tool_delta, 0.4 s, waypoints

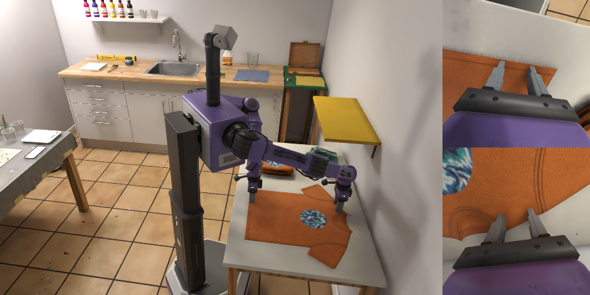R 600 1080 1162, 0 100 0, 15 0 99, 47. L 167 1079 1227, 0 100 0, 15 0 99, 47. Base. Camera 1094, 0 53 85, 100 0 0

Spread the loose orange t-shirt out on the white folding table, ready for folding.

R500500503500500500493 L500500502500500500492 B500500500
